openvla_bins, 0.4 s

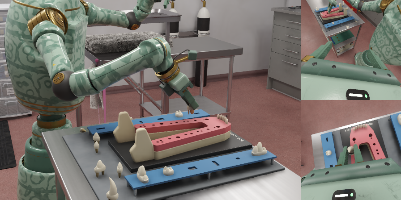R 125 11 1245, 55 69 47, 38 30 -88, 18. L 6 -405 1769, -21 78 -59, -95 -2 31, 110. Base. Camera 531, 1 -95 -32

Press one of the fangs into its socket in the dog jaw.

154 130 131 127 124 127 0 128 128 128 128 128 128 255 128 128 128
